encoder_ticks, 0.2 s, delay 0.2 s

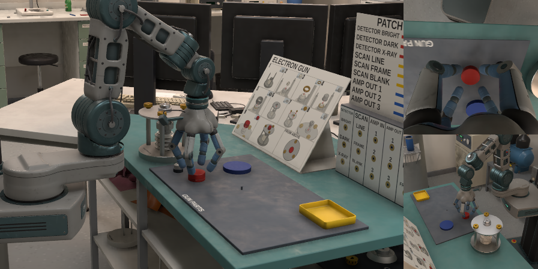R joints -16 -7 0 132 0 47 -39, 471 153 52, 1 0 -100, 47 88 0, 57, tips 0 -38 157, 38 0 157, 0 38 157, -38 0 157. Torso joints 585. Base. Camera 217 -1446 625, 16 94 -29, 99 -16 2
1865,1968,2048,3553,2049,2588,1608,57,0,-38,157,38,0,157,0,38,157,-38,0,157,585,0,0,2048

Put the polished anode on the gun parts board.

1800,1964,1970,3419,2051,2802,1674,56,0,-38,157,38,0,157,0,38,157,-38,0,157,585,0,0,2048
